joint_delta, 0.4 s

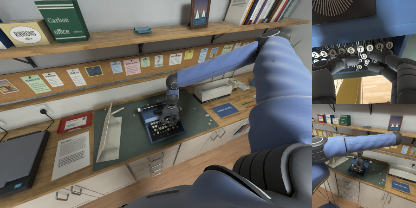R joints 101 52 -124 126 -65 -9 -99, 567 -296 94, -1 0 -100, -19 -98 0, 20, tips 0 -22 159, 15 21 160, -15 20 160. Torso joints 780. Base. Head -20 45. Camera 133 -35 798, 66 -24 -71, -34 -94 0

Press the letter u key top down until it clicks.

R496537516516540505474499t500501500i500499500m500500500 B500500500 E500500
